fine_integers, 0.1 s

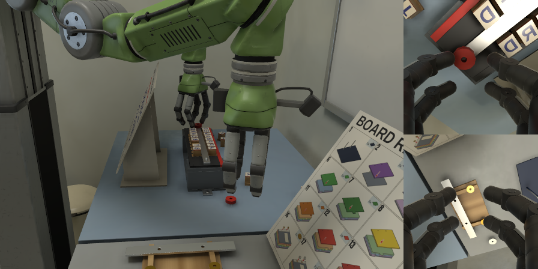R 377 -442 192, 0 0 -100, -34 -94 0, 28, tips 18 -22 147, 18 21 147, -18 22 147, -18 -22 147. L 344 117 100, -1 0 -100, -67 -74 1, 33, tips 18 24 147, 18 -24 147, -18 -24 146, -18 24 146. Base. Camera 259 -884 434, 11 93 -36, 99 -11 2
37734,-44202,19189,30901,-5474,-15,2776,1842,-2229,14651,1842,2147,14667,-1842,2212,14661,-1842,-2201,14653,34403,11731,9966,29268,-11308,-103,3262,1842,2422,14691,1842,-2440,14652,-1842,-2399,14646,-1842,2434,14649,0,0,0

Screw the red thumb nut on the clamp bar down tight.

37736,-44177,19200,30904,-5475,-13,2761,1842,-2155,14647,1842,2156,14662,-1842,2221,14656,-1842,-2209,14648,34242,11786,9374,30791,-5990,-102,3274,1850,2379,14658,1842,-2456,14651,-1842,-2421,14629,-1842,2455,14634,-6,1,0
